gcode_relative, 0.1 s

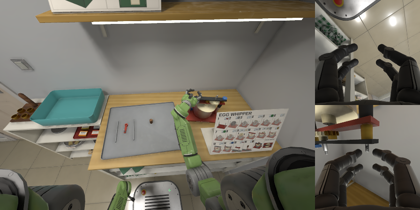R 633 -299 1086, 77 -61 -21, 62 78 0, 20, tips 18 -18 147, 18 18 146, -18 19 147, -18 -18 147. L 130 255 546, -9 24 -97, -83 51 21, 40, tips 18 28 147, 18 -28 147, -18 -28 147, -18 28 147. Base. Camera 108 -5 1621, 64 -4 -77, -7 -100 0

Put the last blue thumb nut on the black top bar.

T1 G91 G1 X1.1 Y2.9 Z8.1 A-1.4 B1.6 C0.2 S27.6
T1 M100 (thumb) 0.0 -4.4 0.0
T1 M100 (index) 0.0 4.3 -0.1
T1 M100 (middle) 0.0 3.9 0.0
T1 M100 (ring) 0.0 -3.9 0.0
T2 G91 G1 X0.0 Y0.0 Z0.0 A0.0 B0.0 C0.0 S39.6
